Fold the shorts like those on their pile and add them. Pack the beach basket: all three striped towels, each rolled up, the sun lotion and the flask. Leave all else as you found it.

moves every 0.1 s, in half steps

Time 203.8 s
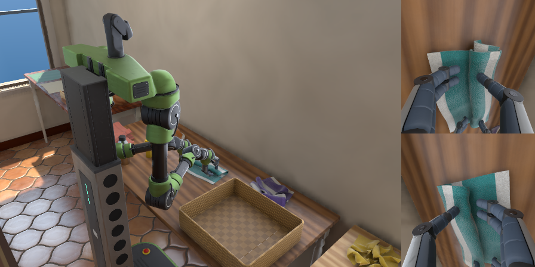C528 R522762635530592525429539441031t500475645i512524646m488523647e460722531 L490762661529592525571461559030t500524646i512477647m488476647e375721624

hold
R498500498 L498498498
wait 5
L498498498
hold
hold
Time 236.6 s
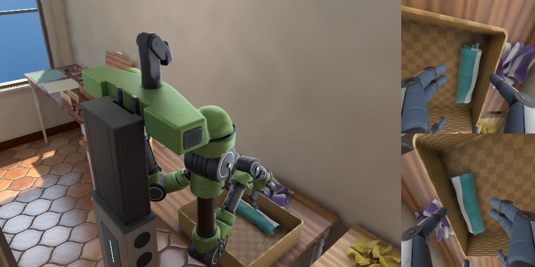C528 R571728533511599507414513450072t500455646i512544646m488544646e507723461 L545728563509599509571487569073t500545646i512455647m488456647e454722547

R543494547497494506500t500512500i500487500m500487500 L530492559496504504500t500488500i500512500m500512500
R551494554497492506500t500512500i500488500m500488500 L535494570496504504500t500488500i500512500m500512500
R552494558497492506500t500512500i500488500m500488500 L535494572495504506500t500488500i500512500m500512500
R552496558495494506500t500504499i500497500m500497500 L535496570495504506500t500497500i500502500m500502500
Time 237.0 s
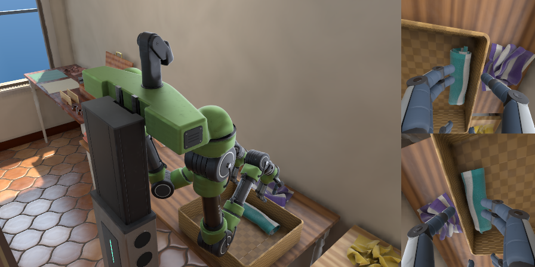C528 R579728541508600505416509446044t500469646i512530646m488530646e515722471 L551728574507600506573491568045t500531646i512469647m488469647e460720549

R550496558495494506500t500511497i500491498m500491498 L535496568t500489497i500509498m500509498
R552500558496494504500t500502500i500499500m500499500 L535500568495502506500t500498500i500502500m500502500
R554504558498492504500t500510498i500493499m500493499 L537504568493504507500t500489498i500508499m500509499
R556512560497492506500t500499501i500500501m500500501 L539510568491504511500t500501501i500501501m500501501
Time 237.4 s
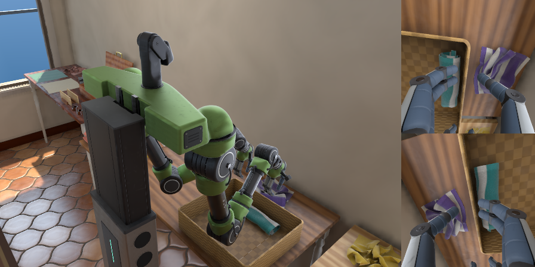C528 R588728551505600503418505443032t500476644i512525646m488525646e524720482 L557728585503600503575496566032t500524644i512474646m488475646e469717554

R556518560497492506500t500505499i500495499m500495499 L539518567491504511500t500495499i500505499m500505499
R552524558497492506500t500496502i500502501m500502501 L538524562491504511500t500504501i500499500m500498500
R547528551497492506500 L535530554491504509500
R540536544498494502500t500496501 L530536543491502509500i500498501m500497501
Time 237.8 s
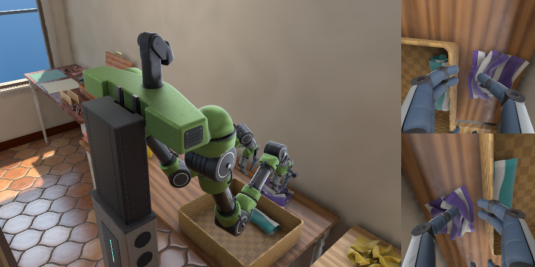C528 R596732559501600501420501440034t500474645i512525646m488525646e531716490 L563732594497600498576504565034t500526645i512475646m488475646e477713560

R532542536500496500500 L522542535491502509500
R527556529502496496500 L519554526493500507500
R522564522 L516564522493500507500
R516564516504498496500 L511564513495500506500
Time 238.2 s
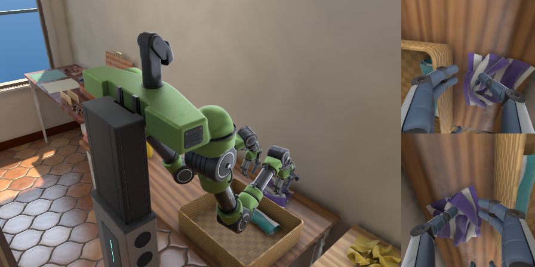C528 R601741565501600501422502438037t500472645i512526647m488526647e533714492 L567741600491599492576512564037t500527645i512474647m488473647e481711563

R509554509502498496500 L507556509495500506500
R504534504 L504534502
L500516502
L498504500
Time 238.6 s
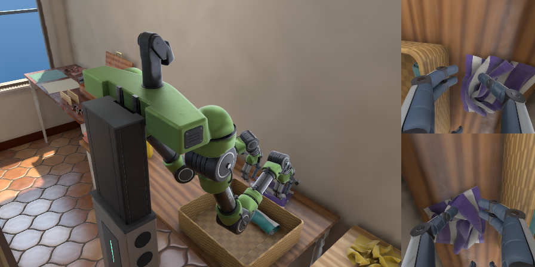C528 R602747566503600502422503437037t500472645i512526647m488526647e533715491 L568747600489599491576514564037t500527645i512474647m488473647e482710564

R498500498
hold
hold
R496506500502500498500t500502500i500498500m500498500 L496504498t500498500i500502500m500502500
R494512501t500510497i500493498m500492498 L496512496498500502500t500495499i500505499m500505499
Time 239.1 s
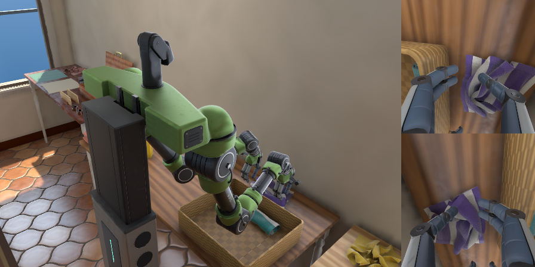C528 R602748566503600502422503437036t500473645i512526647m488526647e532715491 L567748600489599491576514564036t500527645i512474647m488473647e481710564

R490524503504500496500t500503499i500497499m500497499 L495524493t500498500i500502500m500502500
R488530503504500496500t500510497i500492498m500492498 L493532493496500504500t500501500i500499500
R488536503505498494500t500497502i500501501m500502501 L493538493495500506500m500499500
R490536503505498494500 L494540495i500499500
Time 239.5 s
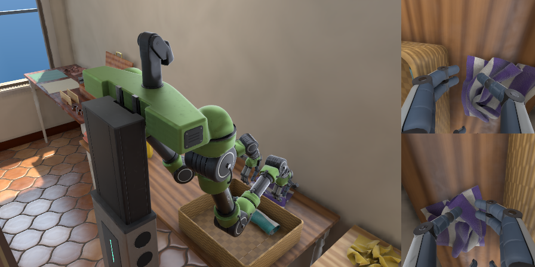C528 R601752567505600504423506437022t500481643i512520645m488520645e530716489 L567752599487599489575517563033t500526645i512475646m488476647e481711564

R492534503505498494500 L496542496
R494532503505498494500 L496542498500500500500
R494530501 L496542498502500496500
R494530501502498496500 L498540500505500494500
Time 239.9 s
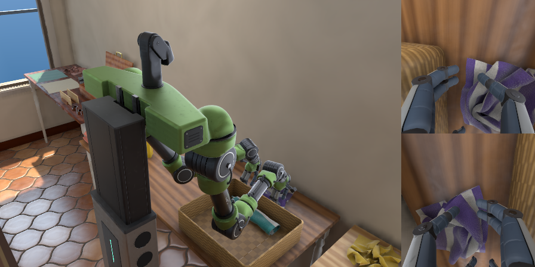C528 R600758568508600506424510436030t500476646i512523646m488523646e528718487 L566759599486598488575518563034t500526645i512475646m488475646e480711563

R496530500502500496500 L502534502509500489500
R496530500502500496500 L507526507512500485500
R498526500 L513518511514500483500
R498522500 L515512512514500485500
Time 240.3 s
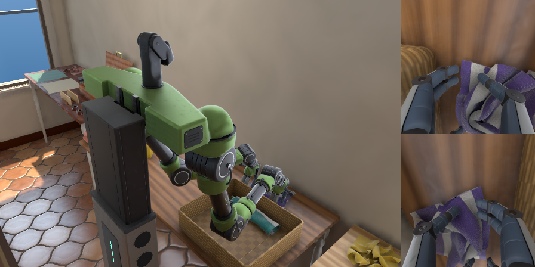C528 R600763568509599507424512436030t500476646i512523646m488523646e527718485 L567765600493600494576510564034t500526645i512475646m488475646e477713562

R498518500 L513510511511500487500
R498516498 L509510507509500489500
R498512498 L504510504
R498508498 L500508500
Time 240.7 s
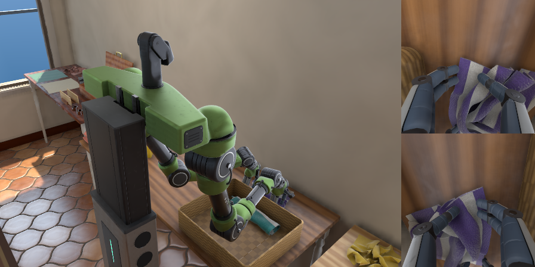C528 R600766568509599508424512436030t500476646i512523646m488523646e527718485 L570766602499600499577501564034t500526645i512475646m488475646e475714561

hold
Ri500501500 Lt500500501
L500502500
hold
L498502500500500500500
Lt500501500
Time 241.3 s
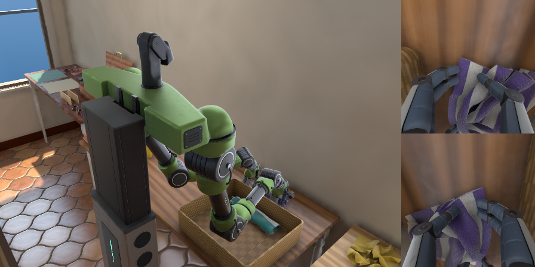C528 R600766568510599508424512436030t500475646i512523646m488523646e527718485 L570767602500600500577500564033t500525645i512475646m488475646e475714561

Ri500502501 L498500500t500504500i500498500m500497500
Rt500500499 L498498500498500502500t500505500
L500494504498500504500t500505501m500496501
L505494509m500499500
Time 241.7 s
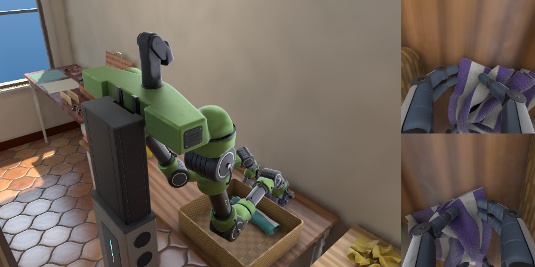C528 R600766568510599508424512436031t500475645i512523646m488523646e527718485 L570767602499600499577501564038t500528645i512473647m488473647e475714561

L509496511
Rm500501501 L513498513500500498500m500501500
Rt500500501i500502501 L511500511502500496500t500501500
L507504507
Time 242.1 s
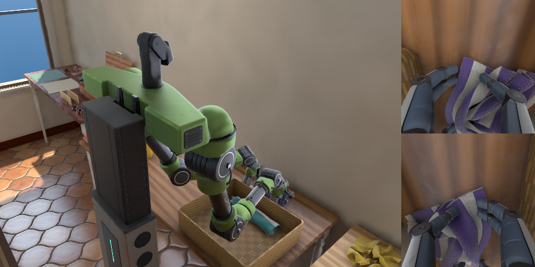C528 R600766568510599508424512436031t500475645i512523647m488523647e527718485 L572766604499600499577501564040t500530646i512473647m488473647e478713562

L502506502
Rm500501500 Lt500500499
hold
hold
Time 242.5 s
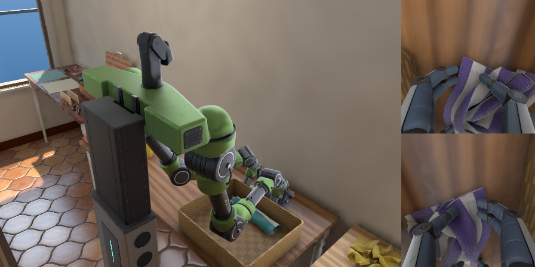C528 R600766568510599508424512436031t500475646i512523647m488523647e527718485 L572767605500600500577500564039t500529645i512473647m488473647e478713562

Lt500500501
Lt500501501i500501500m500501500
Ri500502500 Lt500496499i500504499m500505499
L498494500t500487496i500511497m500511497
L498486500t500479493i500517495m500517495
L500476500t500478492i500517495m500517495
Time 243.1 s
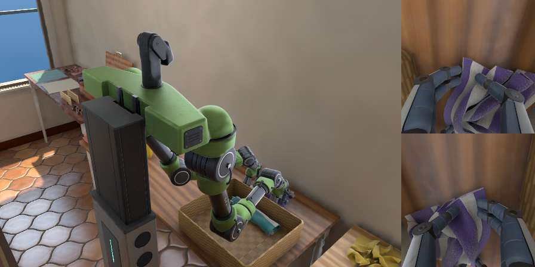C528 R600766568510599508424512436031t500475646i512524646m488523647e527718485 L572766605500600500577500564017t500517642i512483644m488483644e477713562

L500468500t500484494i500514496m500514496
L498466500t500490497i500510498m500511498
L498468500t500494499i500508498m500508498
L496474500t500494499i500507498m500507498
